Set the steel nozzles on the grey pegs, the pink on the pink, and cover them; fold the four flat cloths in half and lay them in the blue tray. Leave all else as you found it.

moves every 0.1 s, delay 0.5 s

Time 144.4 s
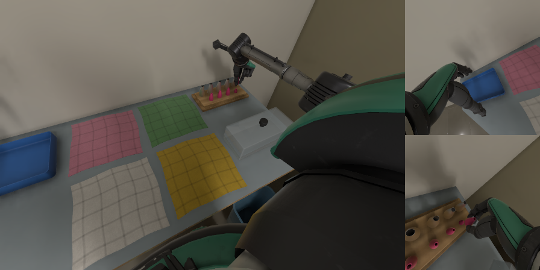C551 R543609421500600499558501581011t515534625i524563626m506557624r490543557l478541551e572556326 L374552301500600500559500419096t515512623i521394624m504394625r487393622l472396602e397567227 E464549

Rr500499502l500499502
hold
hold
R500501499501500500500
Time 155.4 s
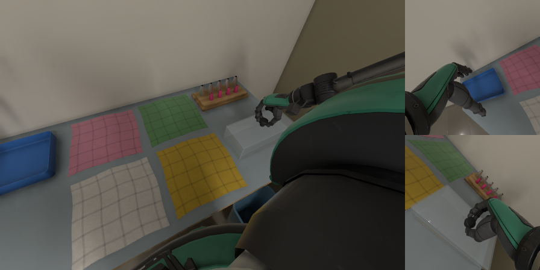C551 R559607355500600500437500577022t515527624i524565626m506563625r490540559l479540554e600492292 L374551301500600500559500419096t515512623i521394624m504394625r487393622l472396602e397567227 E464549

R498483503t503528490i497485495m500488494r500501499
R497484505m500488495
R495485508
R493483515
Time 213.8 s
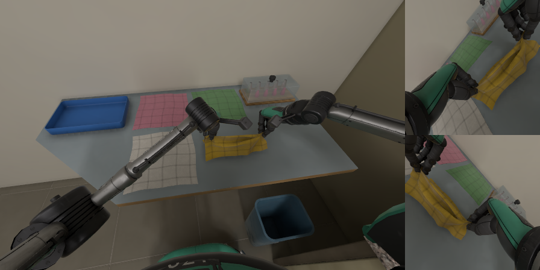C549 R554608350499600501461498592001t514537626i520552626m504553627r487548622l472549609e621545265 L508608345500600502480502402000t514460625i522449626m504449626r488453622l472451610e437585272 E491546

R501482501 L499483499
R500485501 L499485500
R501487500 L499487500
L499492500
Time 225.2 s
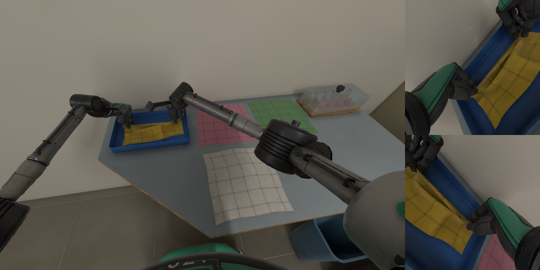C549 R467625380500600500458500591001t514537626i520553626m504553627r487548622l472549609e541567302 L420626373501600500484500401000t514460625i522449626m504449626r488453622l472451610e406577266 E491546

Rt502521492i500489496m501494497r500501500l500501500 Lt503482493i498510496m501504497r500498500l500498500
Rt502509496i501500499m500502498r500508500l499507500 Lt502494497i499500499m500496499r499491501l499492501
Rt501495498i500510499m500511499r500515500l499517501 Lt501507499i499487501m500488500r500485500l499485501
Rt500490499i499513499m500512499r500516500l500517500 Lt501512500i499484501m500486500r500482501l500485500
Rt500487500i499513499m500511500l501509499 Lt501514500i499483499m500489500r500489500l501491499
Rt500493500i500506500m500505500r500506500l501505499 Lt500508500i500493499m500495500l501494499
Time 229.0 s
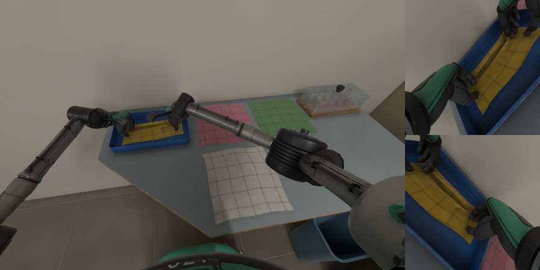C549 R468627373499600503457496590016t514531624i521563626m504563625r487564622l472566609e549571301 L421628365501600504484504401017t515469624i521437625m504437625r487437621l472435609e402581257 E491546

R499503502t501493500i500504500m500505500r500504500l500504500 L500502503t501507500i500496500m500496500r500496500l500496500
R499502503t501492501i500504500 L500502503t501507500r500497500l500497500
R499501503t501490501i500506500m500504500r500505500l500505500 L501502503t501508500i500496500m500496500r500496500l500496500
R499501503t502491501i500504500 L501502503t500508500i500497500m500495500r500495501
R499502503t501489500i500505500m500505500r500505500l500505500 L501502503t500509500i500495500m500494500r500492501l500495500
R499502503t501490500i500505500m500505500 L501502503t500508500r500495500
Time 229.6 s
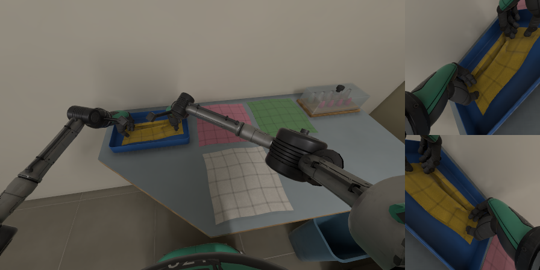C549 R468627374499600503457497590019t515530624i521564625m504565625r487565622l472567609e548571301 L421628365501600503484504401021t515471625i521435625m504435625r487434621l473432609e402580257 E491546

R499502503t501489500i500507500m500507501r500504500l500504500 Lt500509500i500495500m500496500r500496500l500495500
R499501502i500506500 L500502502
R499501502t500490500i500509500m500507500r500504500l500504500 L500502503t501508501i500496500m500496500r500496500l500496500
R499502503t500492500i500508500m500507500 L500502503i500497500
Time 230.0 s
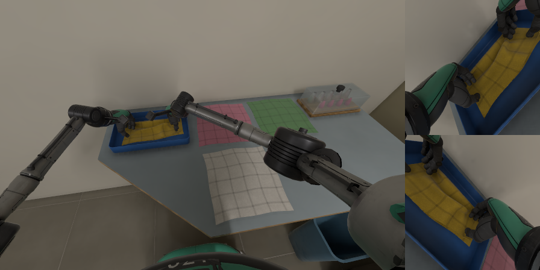C549 R467627375499600503457497590030t515524624i521569625m504569625r487571622l472573609e547571301 L421628366501600503484504401032t515477624i521431625m504430625r487430622l473428609e403580258 E491546

R498502503t499491500i500510500m500508500r500505500l500505500 L501502503t500508500i500495500m500496500r500495500l500496500
R499501503m500507500 L501502502t500506500m500497500r500497500
R499501503t499491500i501509500m501509500r500505500l500505500 L501502502t500507500i500495500m500495500r500496500l500495500
R499501504i501508500m501507501 L500502503i500497500
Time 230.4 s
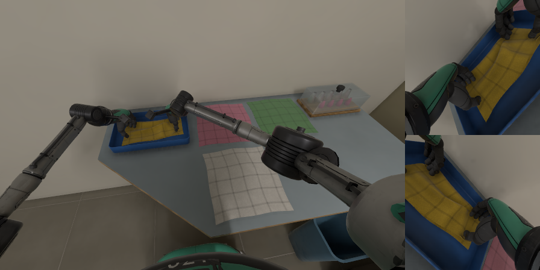C549 R467627376499600503457497590043t516516624i521574625m504575625r487575622l472577610e546570301 L421628367501600503484503401043t515484624i521426626m504425625r487425622l473423609e404580259 E491546

R499501503t500493500i500506500m500507501r500504500l501504500 L500502503t500506500i500496500m500495500r500495500l500496500
R499501503i500499500 L500502503l500497500
R499501503t500494500i500499500m500506500r500505500l501502500 L501502502t500505500i500495500m500496500r500495500l500496500
R499501503m500503500l500502499 L501502502m500497500
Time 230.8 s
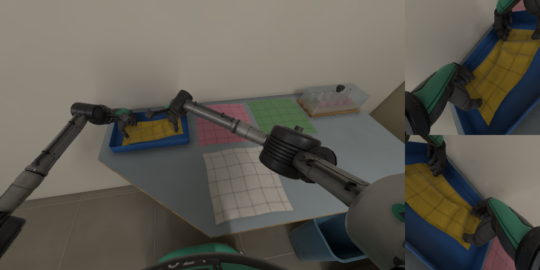C549 R466627376499600503457497590056t516510624i521581625m504582625r487580622l472582610e545570301 L421628369501600503484503401055t515490624i521421626m504421625r487420622l472418610e404580261 E491546

R499501502t500501500i500498500r500501500l500500499 L500502502t500502500
Rt500512501i499494501m500497500r500496500l500496500 Lt499500500i500501500m500501500r500501500l500501500
Rt500520500i499491500m500494499l499498499 Lt500490500i500505500m500503500r500507500l500505500
R500501501t501522500i500491500m500494500 Lt500482500i499508500m500505500l500504499
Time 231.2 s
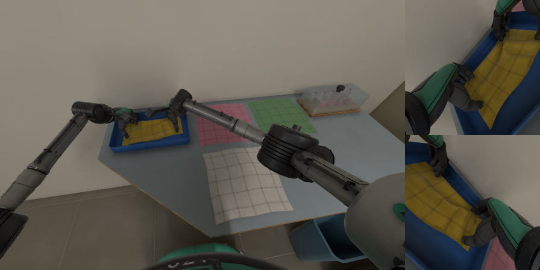C549 R466627378499600503457497590071t515503624i521589625m504589626r487584622l473588610e543569301 L421628370501600503484503401065t516496624i521416626m504416625r487415622l472413609e405579262 E491546

Rt501515499i500493500m500494500r500496500l499499498 Lt501480500i499509500m500505500
Ri500494500m500493500r500492500l500494499 Lt501487499i500507499m500506499r500505500l499503498
Ri500495499m500493499r500490500l500492500 Lt500494499i500506499m500507499r500508500l500507499
Rt500501500m500494500r500491500l500492500 Li500504500m500507500r500509500l500509500
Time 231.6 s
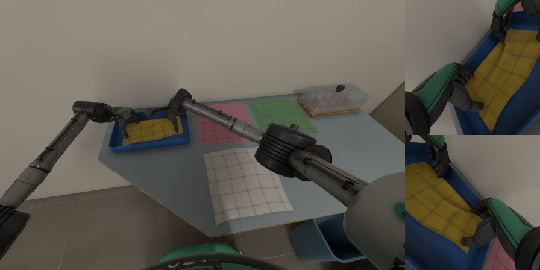C549 R465627378499600503457497590067t515505625i521584626m504591625r487585622l473583611e542568302 L422628371501600503484503401070t515499624i521413626m504414625r487413622l473414610e406579263 E491546

Rt500499500i500498500m500496500l500495500 Lr500507500l500507500
Rr500496500l500496500 Li500502500m500503500r500505500l500504500
Rm500498500 Lm500502500r500504500l500503500
Rl500498500 Lt500501500m500502500l500503500
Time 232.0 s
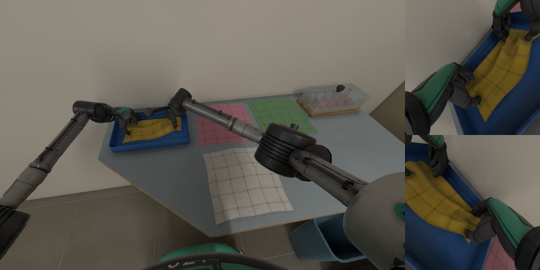C549 R465627379499600503457497590042t516522624i521575625m504583625r487580622l472581609e542568302 L422628371501600503484503401045t516481624i521423625m504419625r487420622l473418609e406579263 E491546

Rt499498500r500499500 Lr500502500
Lt500501501l500501500
R500501500499501500500t499493501i500506501m500504501r500506500l500505501 L500501500499500500500t500505501i500495501m500495501r500494500l500496501
R500501500498501499500t500495501i500505500m500501500r500507500l500507500 Lt500504501i500496501m500496501r500492500l500492500
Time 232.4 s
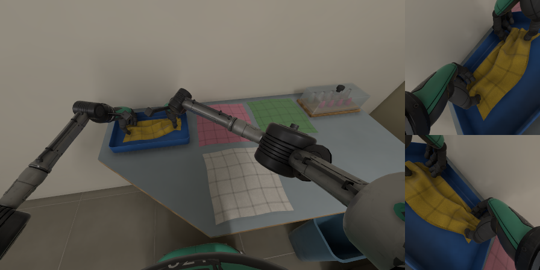C549 R465627379499600503457497590036t516523624i521571625m504577625r487570622l472572609e542568302 L422628371501600503484503401038t515479624i521427625m504426625r487430622l472428609e406579262 E491546

R501502499498500499500t500489501i500511500m500506500r500513500l501512500 L500502500498500500500t500510500i500490500m500490500r500485500l500485500
R501502498498500499500t500495501i500504500m499500500r500505500l500506500 L500502499t500503500i500498500m500497500r500494500l500493500
R502502497t500490500i500508500m500505500r500507499l500507500 Lt500508500i500494500m500493500r500492500l501494500
R502502497t500494500i500502500m500501500r500502499l500502500 Lt500505500i500499500m500497500r500498500l500498500
R502502497t501489499i500508500m500507500r500507500l500507499 L500502499t500511500i500493500m500491500r500493500l500493499
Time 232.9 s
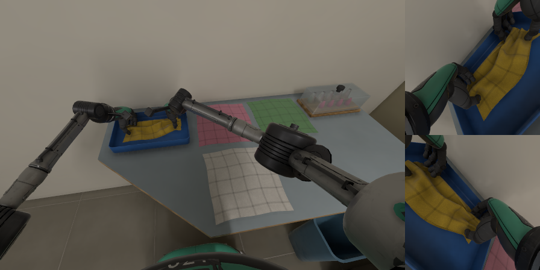C549 R465627379499600502458498591041t515520624i521574626m504578625r487573622l472574610e541568302 L422628371501600502484503401041t515481624i521425626m504425625r487429622l472428610e406579263 E491546

R501502497t501494500i500504500m500502500r501502500l500502500 L500502498t500506500i500498500m500496500r500498500l500498500
R501501497t501490500i500509500m500508500r501507500l500506499 Lt500510500i500493500m500491500r500494500l501497500
R502501497t500493500r500504500l501501500 Lt500507500i500496500m500494500r500497500l501500500
R502501497t500488499i501512499m500512500r500509500l500507498 L500501499t500508500i500495500m500493500r500496500l500496499
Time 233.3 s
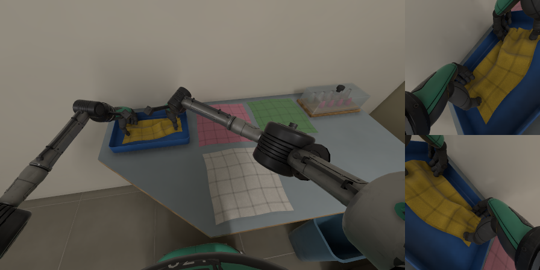C549 R466627378500600500458500591055t515512625i521582625m504582625r487582622l472585610e542568302 L422628371501600501484501401054t515487624i521419626m504418625r487418622l473416610e406579263 E491546

R502501497t500485498i501516498m500516499r500511500l500509496 L500501498t500506500m500499500l499496499
R501501496t500487498i500515498m500515499
R501501496t500498500i500509498m500509499r500505500 L499501499t500492501i500502500m500502500r500504500l500503501
R502501497t500505501i500502499 L499501499t500483500i500506500m500504500
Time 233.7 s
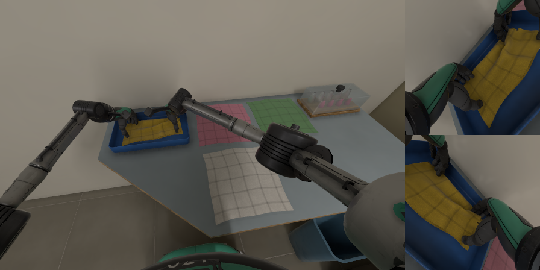C549 R466627377500600500458500591072t516502624i521589626m504589625r488589622l472591609e543569301 L422628370501600501484501401069t515496624i521413626m504410625r487412622l473412609e406579263 E491546

R502500498t499506502i500495502m499500500 Lt501478500i500509500m500505500
Ri500493502m500498500 L500502499
R500500500m500496501 L500502500500500500500t501489499i500507500m500506500r500506500l500506500
Rt500501500i500496501m500494501 L500502500t500495499i500506500m500507500r500509500l500509500
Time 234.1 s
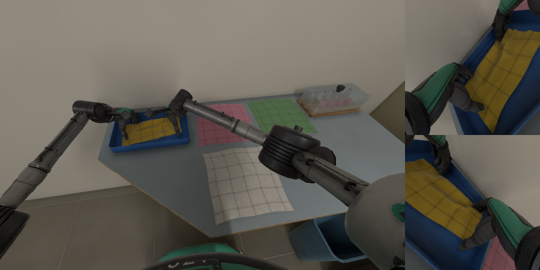C549 R467628375500600500458500591096t515486622i521607624m504606625r488600622l473598606e545570301 L422628370501600501484501401078t515501624i521410626m504408625r487410622l472408608e405579262 E491546

Rm500495501 Lt500498499m500507499r500510500l500509499
Ri499497501m500496501 Li500503499m500506500r500508500l500507499
Rm500496500 Li500503499m500504500r500506500l500505500
Lt500501500
